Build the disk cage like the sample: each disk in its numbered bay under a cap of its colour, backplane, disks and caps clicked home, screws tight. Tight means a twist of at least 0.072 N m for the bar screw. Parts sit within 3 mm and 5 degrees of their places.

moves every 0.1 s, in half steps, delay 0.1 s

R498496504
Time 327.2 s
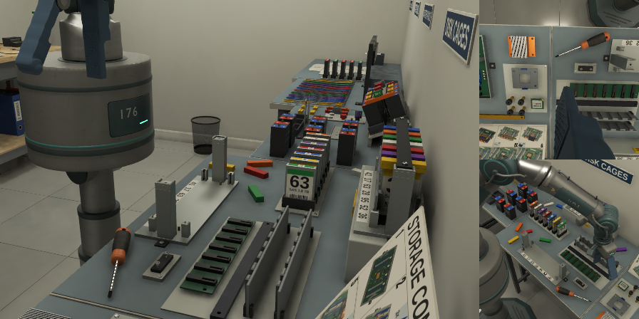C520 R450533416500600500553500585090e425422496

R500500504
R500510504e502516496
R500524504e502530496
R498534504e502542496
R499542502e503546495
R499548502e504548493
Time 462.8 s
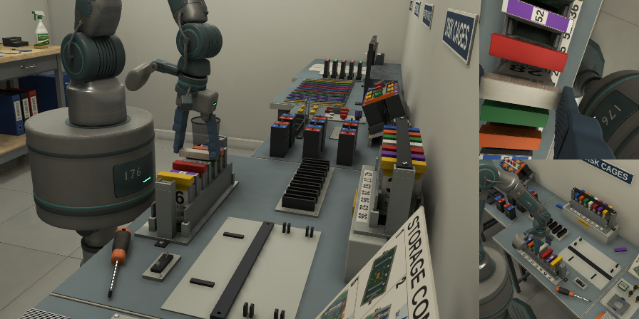C520 R469591506481598506406480528074e438448534

R500522504
R499524502
R497520501
R497516501
hold
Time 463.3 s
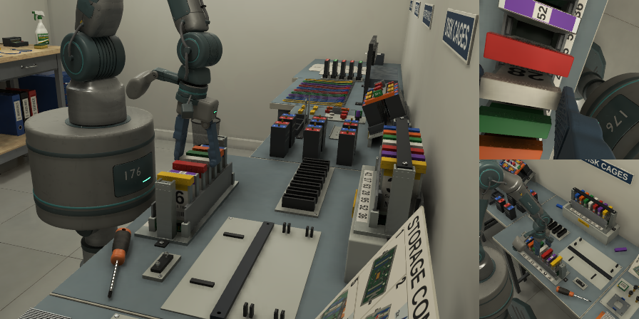C520 R469595506481598505406481528074e441450532

R499510502
R499504502
hold
hold
R499498502500500500500
hold
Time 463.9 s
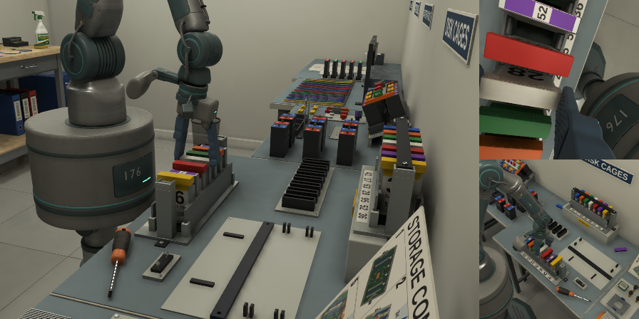C520 R469595506481598505406480528074e441450532

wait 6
R499498502500500500510
R499498502500500500509
hold
hold
hold
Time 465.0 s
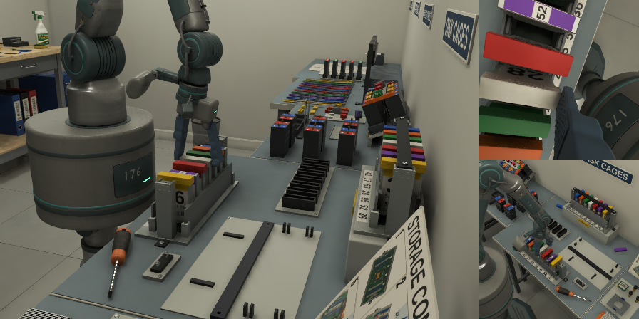C520 R469595506481598505406480528084e441450532

R499496502
R497492501
R501476503497502501500
R508454506497504501500
R535450516495516497500
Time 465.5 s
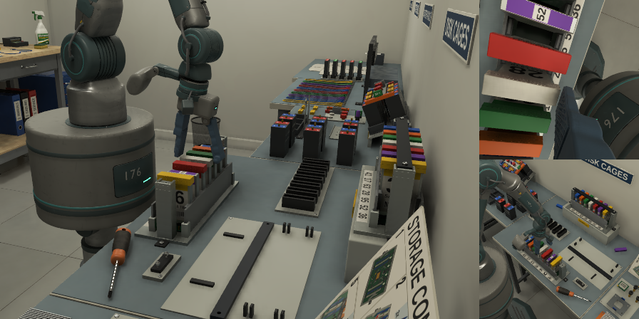C520 R469592506480598504406480529084e440449533

R569464523494530495500
R601482531493540492500
R619496535494548490500
R625502538495552488500
R626502539498552487500
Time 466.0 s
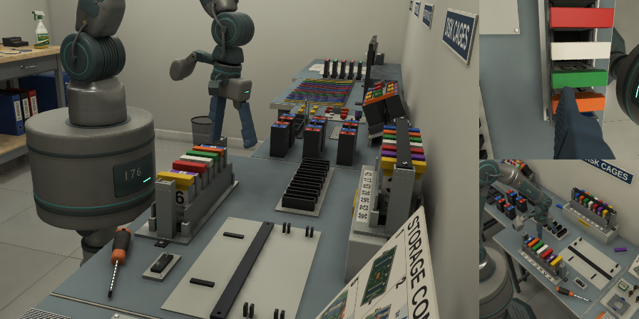C520 R493586513487599503421488560084e443449539

R626502539500552487500
R626502539503552486500
R626502539505550487500
R625502541506548488500
R625502541511548488500
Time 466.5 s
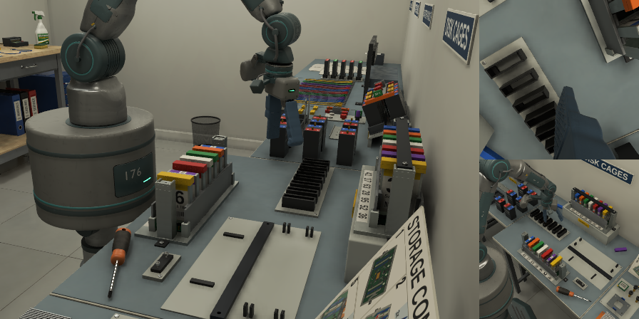C520 R528587523499600506457494590084e459457540

R626502539513548489500
R626502539515546490500
R625500541515542492500
R625500538514534494500
R625502538512524495500
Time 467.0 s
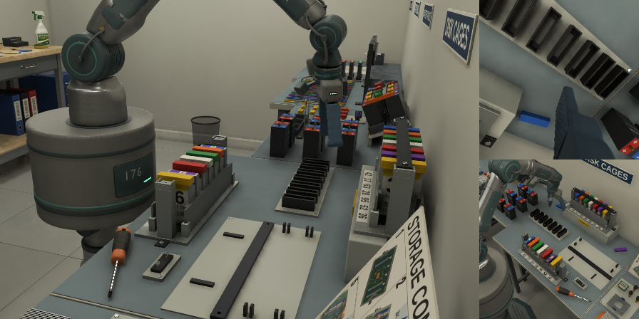C520 R563588534510598516497485599084e476470541

R623502537507514495500
R623502537
R610510531
R591526525
R560548515
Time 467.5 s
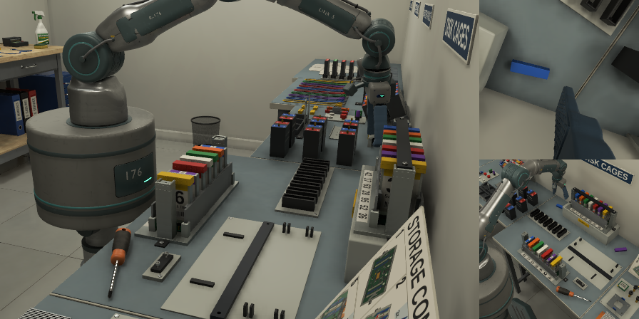C520 R595590544512597519506481598084e495493544

R529570506
R507582499
R499586497
R499572497
R498550499
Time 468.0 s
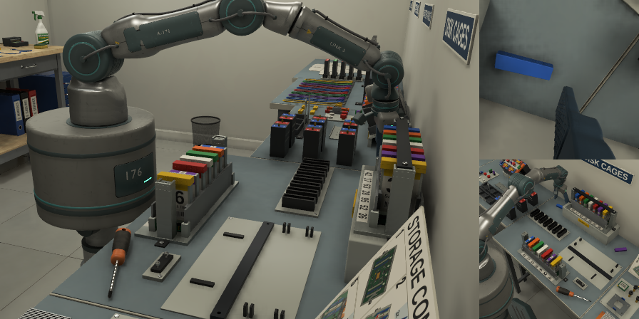C520 R601611545513597519505480598084e503512545

R496524498
R494508499
hold
hold
hold
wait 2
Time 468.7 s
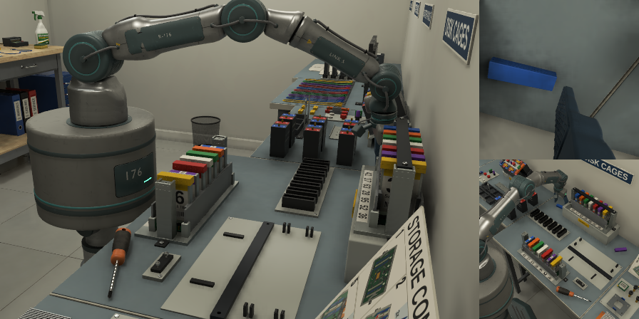C520 R601616545513597519505480598084e504516545

R496496500
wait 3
R494504499
R494512499
R494524499
R495532502
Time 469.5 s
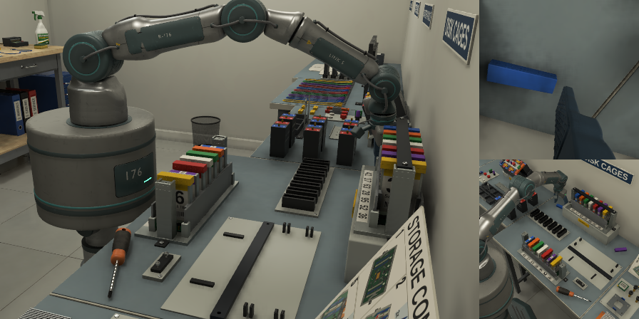C520 R600618545514597519505481598084e504516545

R496526500500502500500
R497512501500502500460
R496502500500500500460
R496498500500500500460
hold
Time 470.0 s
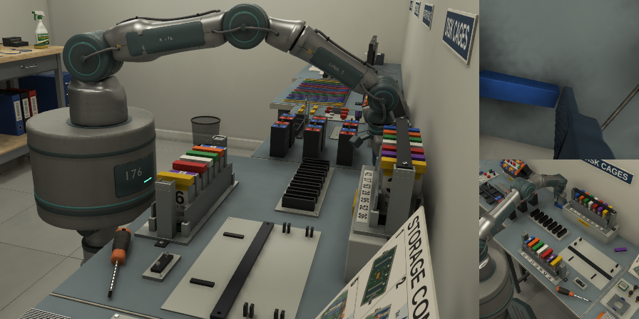C520 R600624545513597519506480598084e505520545

hold
R498496499500500500460
R496494500500498500490
R490480502500498500490
R483460502498496499490
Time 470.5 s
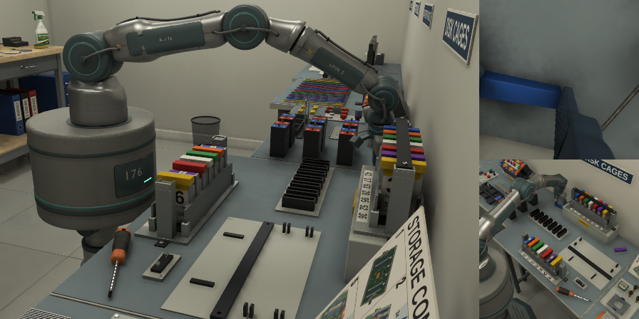C520 R600624545513597519506481598074e505520545

R465432507498490499500
R444410511497484501500
R424402508495478502500
R407410501494472503500
R388436489495466504500
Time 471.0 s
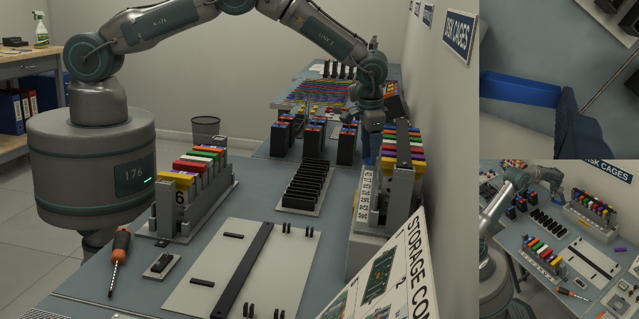C520 R589606547512598517494483598074e497497546

R374460482495462504500
R364476479495460504500
R362480480495458504500
R360484479497456505500
R360484479499456506500
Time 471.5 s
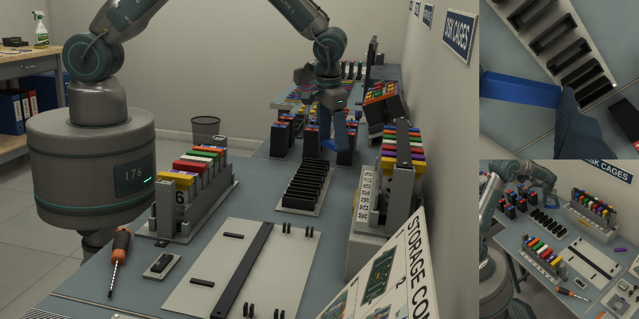C520 R557595544505599516461487591074e479471546

R360484479499456506500
R362484480499456506500
R361484481501456507500
R361484481502456505500
R359484480503456506500
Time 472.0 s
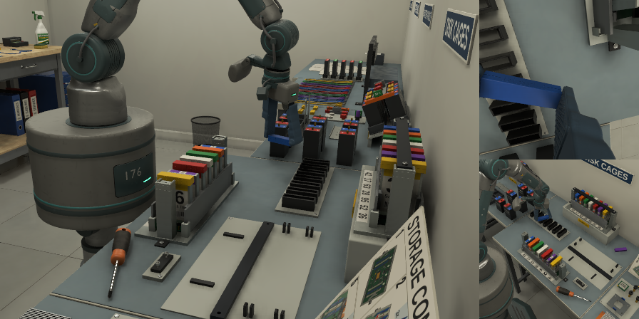C520 R520591539495599516428486568074e459456544

R360486479504456505500
R366490480506458505500
R376496482506462505500
R407506488504470505500
R441512492503480504500
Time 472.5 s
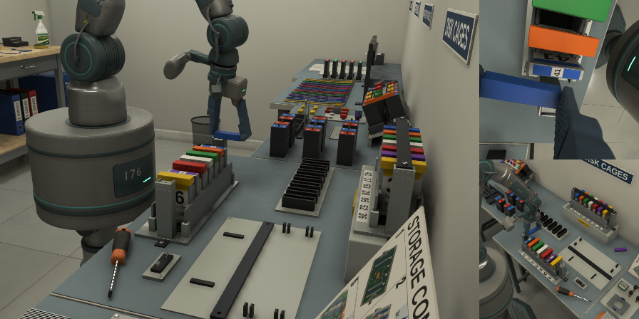C520 R485588534487598517408482534074e440447544

R472510497
hold
hold
hold
hold
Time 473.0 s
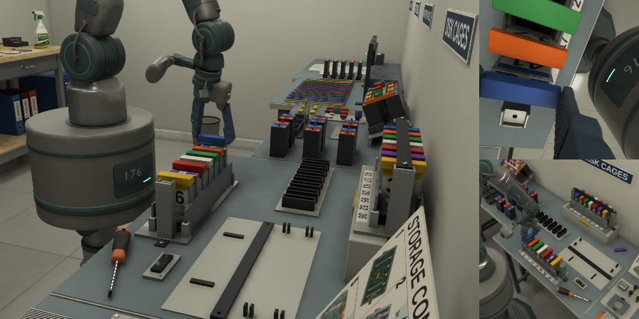C520 R477590533484597517406480526074e439447543

hold
hold
R500500500
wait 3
R497502501501500498500
R497508501504500497500
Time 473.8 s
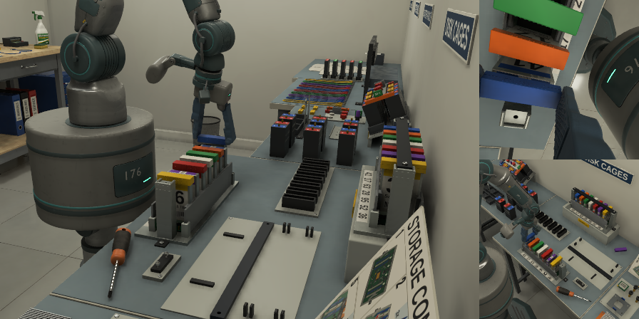C520 R477590533484597517405480526074e439447543

R497516501
R500520500501500498500
R500522500501500498500
R497520501
R497514501
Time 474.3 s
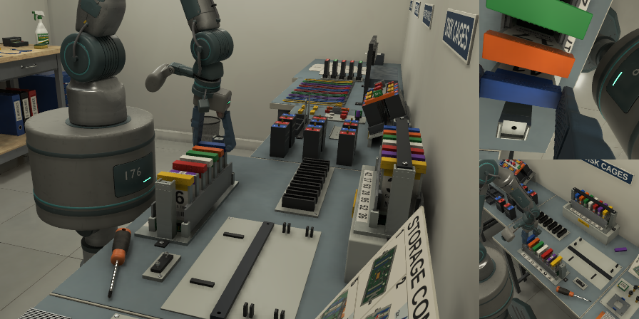C520 R477595533486597519405481525074e443449540

hold
R497508501
R497502501
hold
hold
R497498501500500500500
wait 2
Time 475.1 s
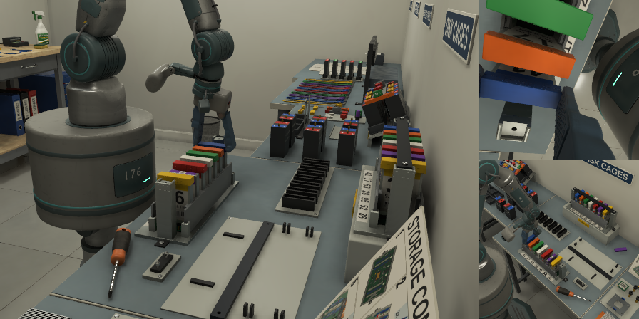C520 R477595533485597519405481526074e444449540

hold
R497498501500500500500
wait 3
R497498501500500500510
R497498501500500500509
hold
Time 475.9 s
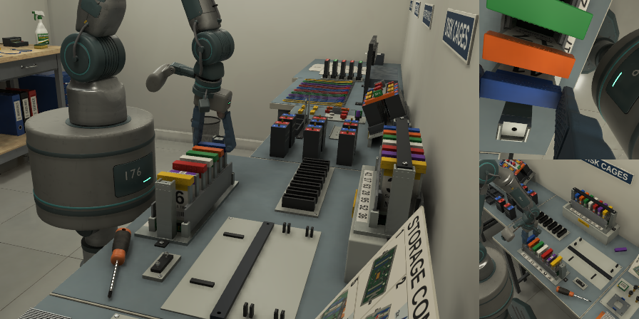C520 R477595533485597518405481526074e444449541

hold
hold
R497494501503500499500
R497490501
R496470500501500498500
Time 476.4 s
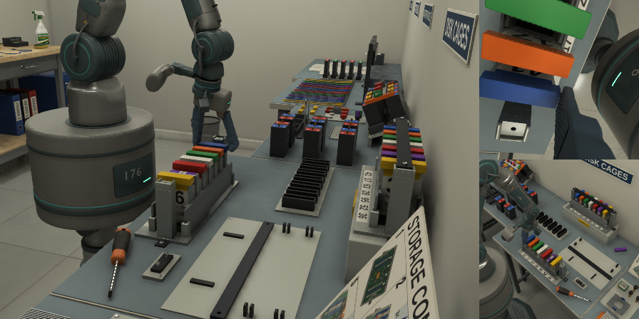C520 R477595533485597519405480526083e443449541

R495444502501502498500
R488434489499514502500
R485442468497532505461
R480466440496556512500
R471494417493580517500
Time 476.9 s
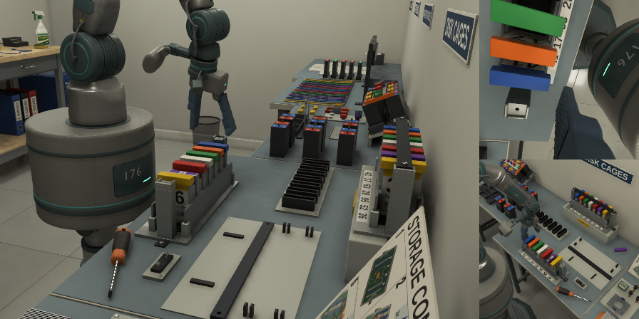C520 R475582530487597520409480537083e431444544

R467510404492592520500
R464514400492596520500
R463516399491598522500
R463516399491598522500
R463516399492598523500
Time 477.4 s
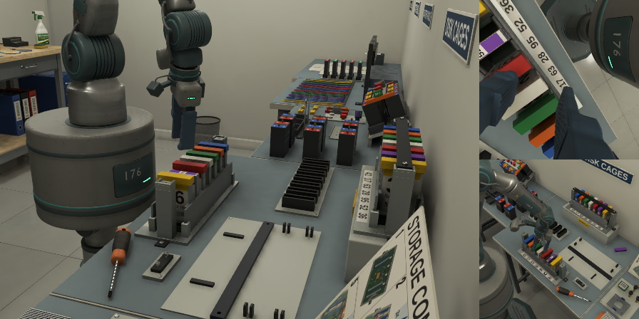C520 R467584505488596525471473592044e432447532

R463516399492596523500
R464520400491596525500
R465528403493594526500
R469548405494592524500
R469570409495588522500
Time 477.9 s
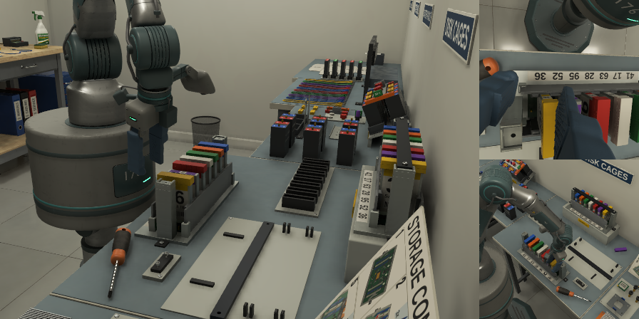C520 R457589478491595530560481578044e432455512

R469584416496582521500
R474590425496574521500
R480578442496556516500
R488558467497532510500
R495532488495514504500
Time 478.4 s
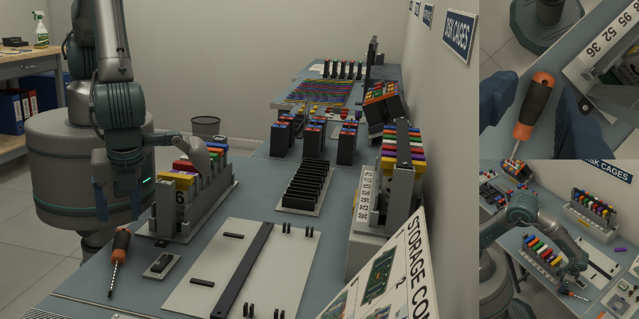C520 R450610456495594533598498519044e433472488

R499512497
R499500502498502499500
hold
hold
R501504503
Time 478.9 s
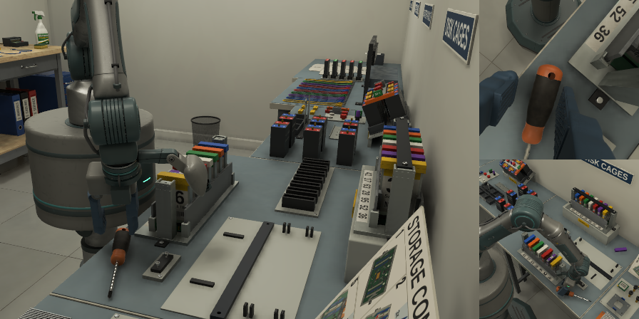C520 R449615454496594533599500512044e433475485

R503512504498498499500
R502524505
R500536504498500499500
R496534503
R496520500498500499460
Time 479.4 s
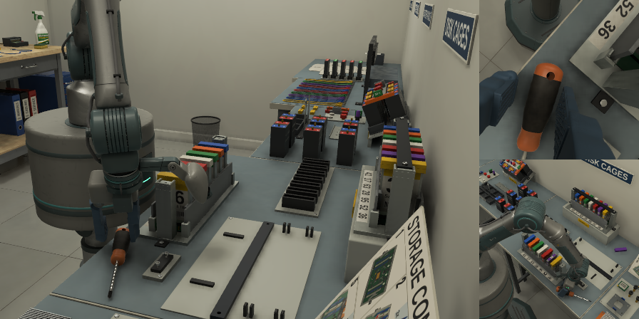C520 R450620455496595532599499513044e434478483

R496508503498500499460
R498500504498500499460
R499498502500500500467
hold
R500488504
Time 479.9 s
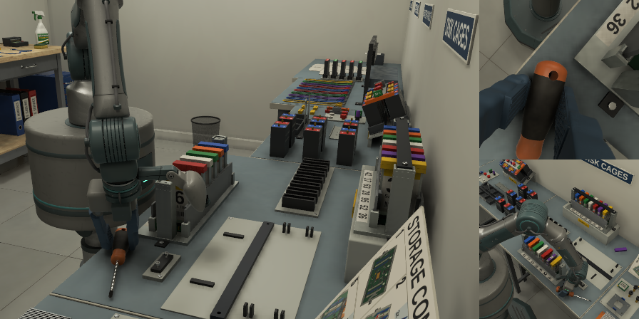C520 R449623455497595532599499513032e434480482

R500474504
R504446518498494499500
R508418536500488500500
R513398552500482500500
R518390566500476500500
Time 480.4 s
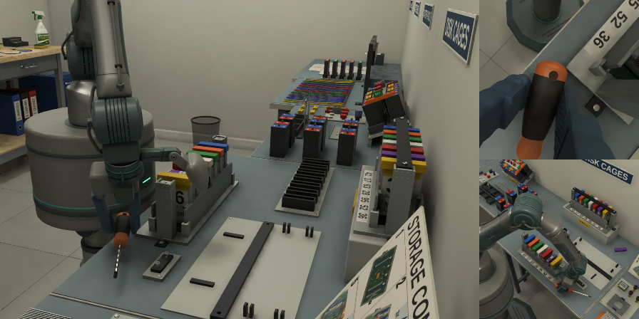C520 R450613458496595531599499517032e433472489

R521394576502472501500
R523404585502468501500
R527426595502464501500
R532454607502460501500
R535478615502456501500
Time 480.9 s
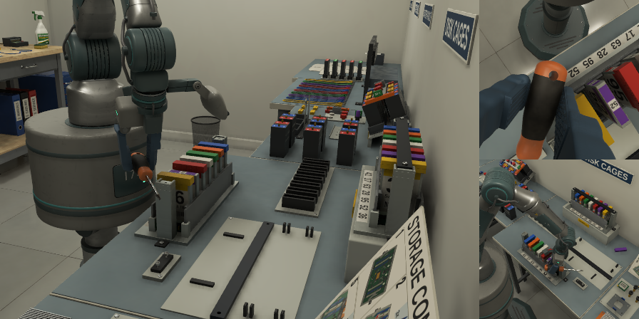C520 R456587478487595528590499543032e432453515

R536492621503454499500
R537498623503454499500
R537498623503454499500
R537498623502454501500
R535498622502454501500
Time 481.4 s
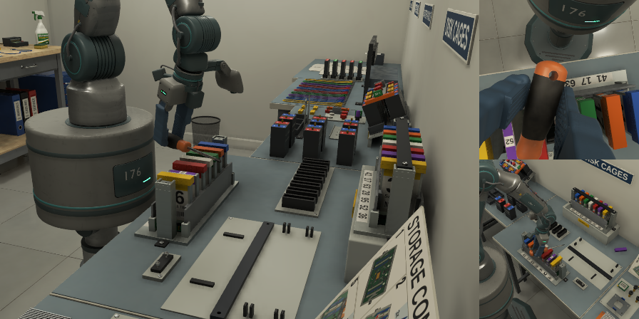C520 R466585510476595520563500577032e436448534

R537498623503460499500
R537498623503466499500
R539502620503476499500
R538510617504488497500
R534534604
